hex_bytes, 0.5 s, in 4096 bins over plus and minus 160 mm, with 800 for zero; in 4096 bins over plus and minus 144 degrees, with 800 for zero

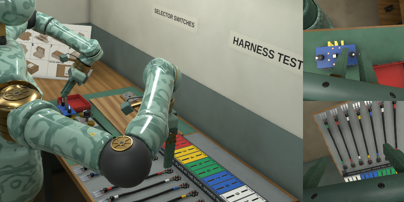R 46 530 853, 0 100 0, -48 0 88, 110. L -312 629 1410, -51 85 -15, -26 1 96, 21. Base. Camera 764, 3 41 91, 100 -6 0

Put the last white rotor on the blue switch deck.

8008008008008008000004FF7015FA7167E6983CE6800800800
